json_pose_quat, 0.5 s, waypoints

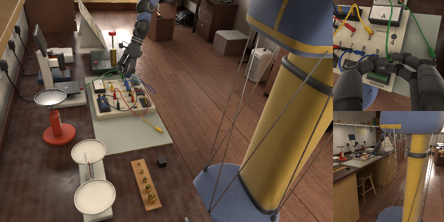R 637 -381 827, 39 30 -87, 29 -94 -19, 0, tips 0 -12 160, 15 14 162, -15 1 157. Base. Camera 733 730 1431, -24 -77 -59, -97 23 9
{"arm": {"position": [0.637, -0.381, 0.827], "rotation": [0.126, -0.960, -0.124, -0.217], "gripper": 0.000, "thumb": [0.000, -0.012, 0.160], "index": [0.015, 0.014, 0.162], "middle": [-0.015, 0.001, 0.157]}, "base": [0.000, 0.000, 0.000]}

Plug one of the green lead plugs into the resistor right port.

{"arm": {"position": [0.629, -0.383, 0.823], "rotation": [0.126, -0.960, -0.124, -0.216], "thumb": [0.000, 0.005, 0.148], "index": [0.015, -0.006, 0.152], "middle": [-0.015, -0.005, 0.154]}, "base": [0.000, 0.000, -0.001]}
